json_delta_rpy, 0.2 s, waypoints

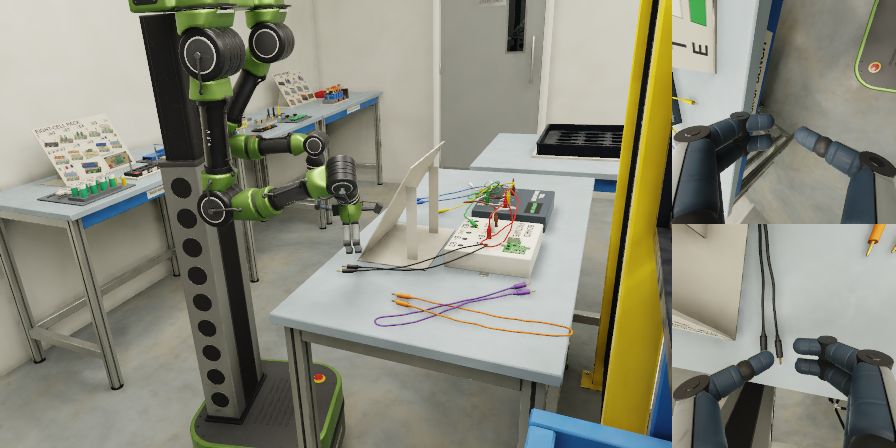R 384 -184 933, 7 0 -100, 8 -100 1, 19, tips 0 -18 130, 12 17 130, -12 18 131. L 257 219 901, 54 0 -84, -84 0 -54, 20, tips 0 19 130, 12 -18 131, -12 -18 131. Base. Camera 629 -1438 1505, -21 91 -36, 98 20 -7

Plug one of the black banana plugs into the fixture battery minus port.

{"right": {"position": {"x": -22.1, "y": 6.0, "z": -23.3}, "rotation": {"roll": 0.1, "pitch": 3.8, "yaw": 0.7}, "thumb": {"thumb_x": 0.0, "thumb_y": -0.1, "thumb_z": -0.1}, "index": {"index_x": 0.0, "index_y": 0.1, "index_z": 0.4}, "middle": {"middle_x": 0.0, "middle_y": -0.4, "middle_z": 0.2}}, "left": {"position": {"x": -0.1, "y": 0.0, "z": 0.0}, "thumb": {"thumb_x": 0.0, "thumb_y": 0.8, "thumb_z": 0.2}, "index": {"index_x": 0.0, "index_y": -0.4, "index_z": 0.4}, "middle": {"middle_x": 0.0, "middle_y": 0.1, "middle_z": 0.1}}}
